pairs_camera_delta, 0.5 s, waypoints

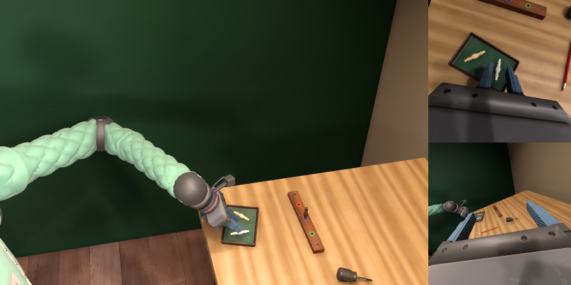R 309 327 980, 12 -57 81, 99 10 -8, 110. L 64 232 1510, 61 53 59, 20 61 -76, 28. Camera 1981, -1 -78 -63

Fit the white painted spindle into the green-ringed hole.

R: position x=+0 y=+0 z=+0 | L: position x=+10 y=+22 z=+20 rotation rx=-0.1 ry=-0.1 rz=+0.1
